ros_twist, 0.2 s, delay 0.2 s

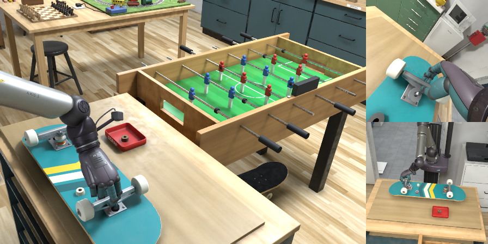R 489 -171 97, 5 1 -100, 6 -100 0, 11, tips 15 32 124, 24 59 126, 7 59 125, -10 42 56, -22 41 51. Camera 196 -854 774, 51 69 -52, 82 -57 6

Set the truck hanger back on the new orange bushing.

twist: {linear: {x: 0.000, y: 0.000, z: 0.000}, angular: {x: 0.00, y: 0.00, z: 0.00}}
gripper: {position: 0.027}
thumb: {thumb_x: 0.000, thumb_y: -0.015, thumb_z: 0.001}
index: {index_x: 0.000, index_y: 0.023, index_z: -0.003}
middle: {middle_x: -0.001, middle_y: 0.027, middle_z: 0.003}
ring: {ring_x: 0.001, ring_y: -0.013, ring_z: 0.013}
little: {little_x: 0.001, little_y: -0.011, little_z: 0.011}
